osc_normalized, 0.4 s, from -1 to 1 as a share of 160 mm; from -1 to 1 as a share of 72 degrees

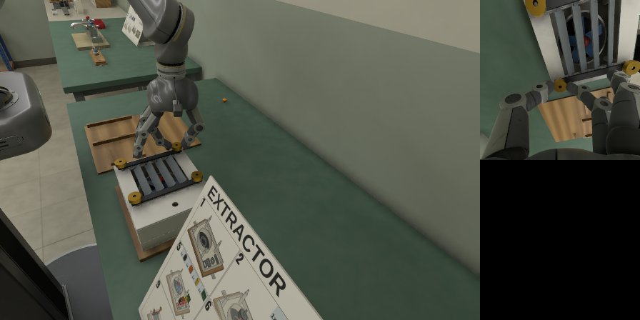R 409 -152 117, -4 2 -100, -92 38 4, 21, tips 0 -23 176, 30 95 176, 0 22 178, -30 95 177. Base. Camera 195 -686 511, 49 61 -63, 80 -59 5

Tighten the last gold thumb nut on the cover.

[0.002, 0.005, 0.004, 0.001, 0.001, 0.367, 0.67, 0.000, -0.084, 0.025, 0.000, 0.000, 0.000, 0.000, 0.111, 0.039, 0.000, 0.000, 0.000, 0.000, 0.000, 0.000]
